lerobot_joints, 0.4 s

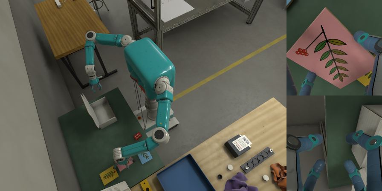R joints 78 64 -83 114 83 -61 23, 448 -201 117, 16 20 -97, 68 69 26, 50, tips 0 -31 123, 32 0 123, 0 32 123, -31 0 123. L joints 59 70 -67 75 88 -77 -70, 504 475 68, 0 1 -100, -5 100 1, 85, tips 0 45 123, 88 0 114, 0 -53 124, -89 0 114. Torso joints 471. Base. Camera 404 814 1396, -18 -48 -86, -87 49 -9
{"right_j1.pos": 77.9, "right_j2.pos": 63.7, "right_j3.pos": -82.9, "right_j4.pos": 114.5, "right_j5.pos": 82.8, "right_j6.pos": -61.2, "right_j7.pos": 22.8, "right_grip.pos": 40, "right_thumb_x.pos": 0.0, "right_thumb_y.pos": -31.3, "right_thumb_z.pos": 122.8, "right_index_x.pos": 31.6, "right_index_y.pos": 0.0, "right_index_z.pos": 123.4, "right_middle_x.pos": 0.0, "right_middle_y.pos": 32.2, "right_middle_z.pos": 123.2, "right_ring_x.pos": -31.3, "right_ring_y.pos": 0.0, "right_ring_z.pos": 122.7, "left_j1.pos": 58.9, "left_j2.pos": 69.6, "left_j3.pos": -66.7, "left_j4.pos": 75.4, "left_j5.pos": 88.5, "left_j6.pos": -77.2, "left_j7.pos": -69.8, "left_grip.pos": 67, "left_thumb_x.pos": 0.0, "left_thumb_y.pos": 45.2, "left_thumb_z.pos": 123.3, "left_index_x.pos": 88.3, "left_index_y.pos": 0.0, "left_index_z.pos": 113.9, "left_middle_x.pos": 0.0, "left_middle_y.pos": -53.1, "left_middle_z.pos": 124.4, "left_ring_x.pos": -88.9, "left_ring_y.pos": 0.0, "left_ring_z.pos": 114.0, "t1.pos": 470.9, "forward.pos": 0.0, "left.pos": 0.0, "turn_left.pos": 0.0}

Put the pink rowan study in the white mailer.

{"right_j1.pos": 77.9, "right_j2.pos": 63.7, "right_j3.pos": -82.9, "right_j4.pos": 114.5, "right_j5.pos": 82.9, "right_j6.pos": -61.2, "right_j7.pos": 22.7, "right_grip.pos": 40, "right_thumb_x.pos": 0.0, "right_thumb_y.pos": -30.7, "right_thumb_z.pos": 122.9, "right_index_x.pos": 31.5, "right_index_y.pos": 0.0, "right_index_z.pos": 123.5, "right_middle_x.pos": 0.0, "right_middle_y.pos": 32.1, "right_middle_z.pos": 123.1, "right_ring_x.pos": -30.8, "right_ring_y.pos": 0.0, "right_ring_z.pos": 122.7, "left_j1.pos": 60.9, "left_j2.pos": 70.2, "left_j3.pos": -68.5, "left_j4.pos": 80.2, "left_j5.pos": 88.9, "left_j6.pos": -77.3, "left_j7.pos": -54.2, "left_grip.pos": 56, "left_thumb_x.pos": 0.0, "left_thumb_y.pos": 34.5, "left_thumb_z.pos": 121.6, "left_index_x.pos": 88.4, "left_index_y.pos": 0.0, "left_index_z.pos": 113.9, "left_middle_x.pos": 0.0, "left_middle_y.pos": -37.8, "left_middle_z.pos": 124.0, "left_ring_x.pos": -89.2, "left_ring_y.pos": 0.0, "left_ring_z.pos": 114.1, "t1.pos": 470.9, "forward.pos": 0.0, "left.pos": 0.0, "turn_left.pos": 0.0}
